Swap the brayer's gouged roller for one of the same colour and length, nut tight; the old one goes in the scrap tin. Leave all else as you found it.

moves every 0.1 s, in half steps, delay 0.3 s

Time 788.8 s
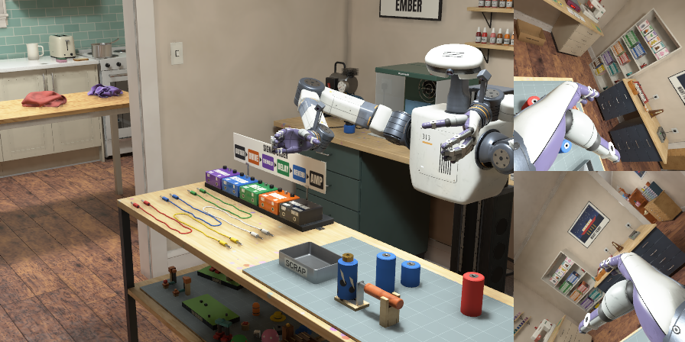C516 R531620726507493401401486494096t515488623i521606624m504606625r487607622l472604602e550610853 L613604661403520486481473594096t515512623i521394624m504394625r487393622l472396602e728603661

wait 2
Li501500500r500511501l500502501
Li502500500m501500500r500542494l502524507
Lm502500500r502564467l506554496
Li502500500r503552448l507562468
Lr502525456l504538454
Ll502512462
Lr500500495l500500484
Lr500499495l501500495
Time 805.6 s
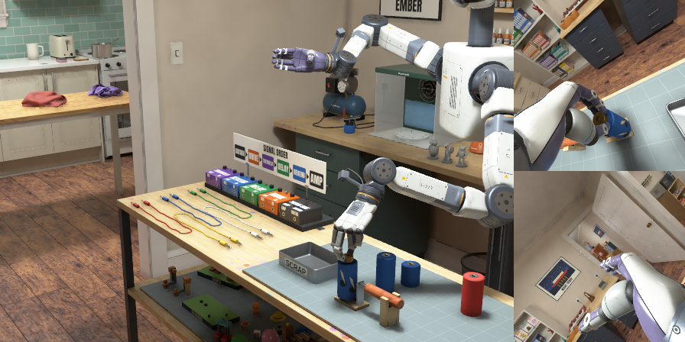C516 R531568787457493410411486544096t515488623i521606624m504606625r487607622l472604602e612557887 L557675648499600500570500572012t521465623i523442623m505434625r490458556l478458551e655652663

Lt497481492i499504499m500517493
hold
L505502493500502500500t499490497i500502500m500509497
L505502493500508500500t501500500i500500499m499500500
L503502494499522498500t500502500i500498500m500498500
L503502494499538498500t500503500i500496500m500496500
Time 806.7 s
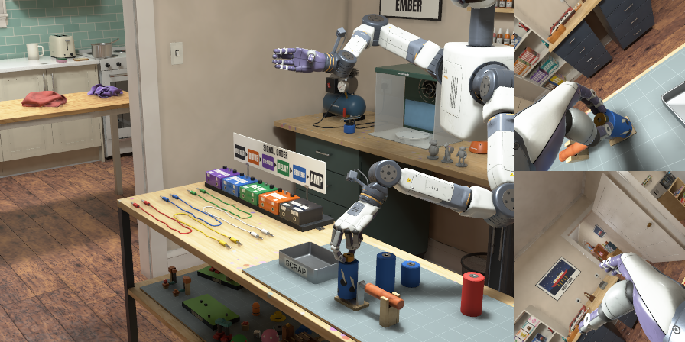C516 R532568786457493410411486544096t515488623i521606624m504606625r487607622l472604602e612557887 L558676647500600500590500543033t518477624i523430624m506427625r490458559l478460553e660648657

L500500500500558500500l501501504
L499498498501546502500r500500502
L499498498503526501500t500499500r500500502
L500500500l500500501
Lr500500501
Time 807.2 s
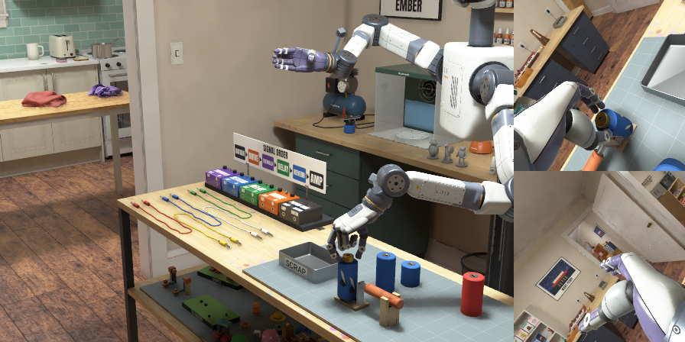C516 R532568786457493410411486544096t515488623i521606624m504606625r487607622l472604602e612557887 L558675647500600499600500501037t515479624i523427625m506428625r490459564l479461558e663640648

hold
Lt500494500i500506500m501505500
Lt500488500i500512500m501511500
L501500497m500511500
Lt501495498i500501499m500501499
Lt502484495i499503498m499504497r500500497l501499498
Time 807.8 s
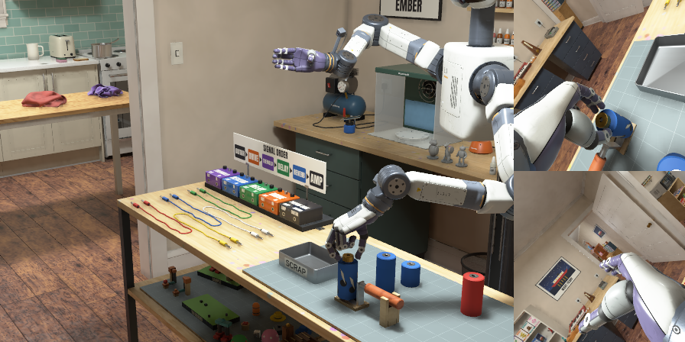C516 R532568786457493410411486544096t515488623i521606624m504606625r487607622l472604602e612557887 L558675647500600500600500498031t515476624i523430625m506430625r490459566l478461559e663639647

Lt503474490i498509496m499509495
L500500500500498500500t503474490i498512496m499512495r500500497l501499497
L500500500500484500500t503474490i498515495m500515494r500500497l501500497
L501498502500470500500t502478492i499514496m500514495
L501498502500462500500t501484495i499510497m500512496r500500497l500500498
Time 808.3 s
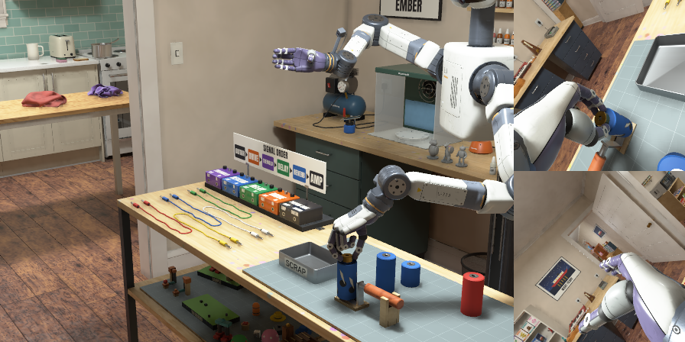C516 R532568786457493410411486544096t515488623i521606624m504606625r487607622l472604602e612557887 L558676646500600500600500498020t515469623i523435625m506433625r490459563l479460557e663639647

L500500500500462500500t502480493i499510497m499513495r500500497l500500498
L500500500500462500500t503481493i498508497l500500498
L502500499500460500500t505478492i498510497m499514494r500499497l500499498
L504500498497460499500t507475491i498511497m500516494l500499498
L503500496497460499500t508474490m500518493
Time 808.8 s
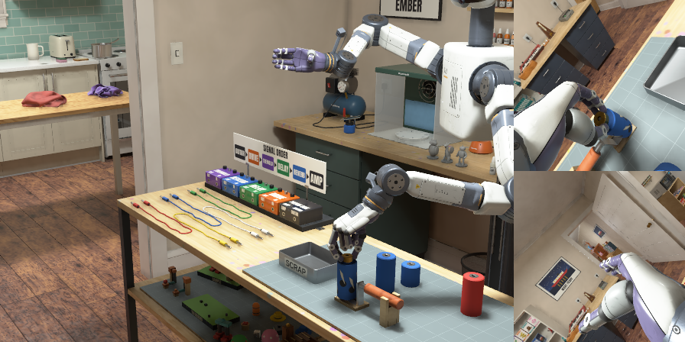C516 R532568786457493410411486544096t515488623i521606624m504606625r487607622l472604602e612557887 L558676647500600501597500523019t512469623i524437624m506433625r490459559l479460554e663644652

L503500496499460498500t510473490i498512496m499520492r500499499l500499499
L504500495500460500500
L504500495500460500500
L504500495500458500500t513472489r499499499
L503500496499458498500
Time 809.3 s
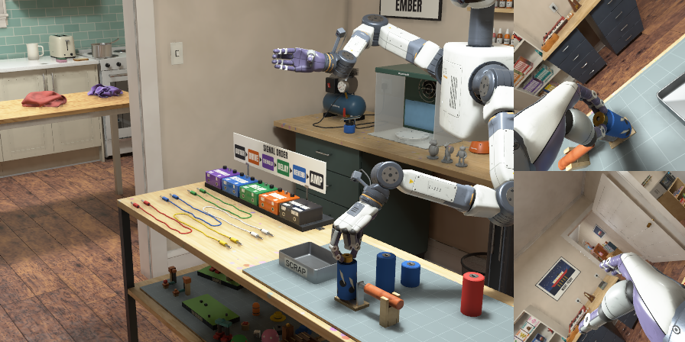C516 R532568786457493410411486544096t515488623i521606624m504606625r487607622l472604602e612557887 L557675647500600500585500553018t509468623i524440624m508432625r490458557l478459551e659649658

L503500496499462498500
L503500494499474498500
Lt504475489i498507497m499520491
Lt495480491i499505498m499513495
L507500496i499508498
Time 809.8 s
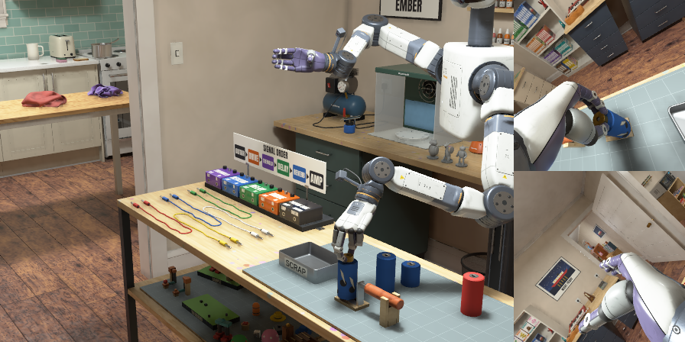C516 R532568787457493410411486544096t515488623i521606624m504606625r487607622l472604602e612557887 L557675648499600500564500577011t521465623i523444623m506434625r490457556l478459551e653652664

Lm499509497
L508496498t494488495i499507498m500508497r500500501
L507490496t493499500i499500500m500502500r500502503l500500502
L507484496t491515504i500491502m500493502r500502505l501502507
L508476498t491521505i501488502m500490502r500502508l500501505
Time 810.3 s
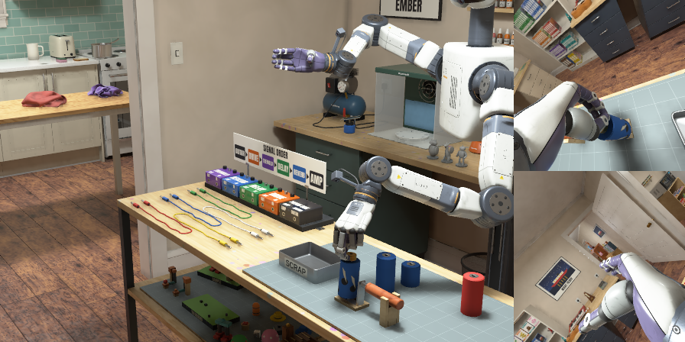C516 R531568786457493410411486544096t515488623i521606624m504606625r487607622l472604602e612557887 L557675647499600500562501579000t524454620i523444624m506442623r490457556l478459551e653652665

L508474498t489526504i501486501m500486501l500501503
L508480498t487528502i500490500m500490500r500500504l500500502
L504488498t492517500i500494500m500494500r500500502
Lt499503500
L498500501t502496500l501500501
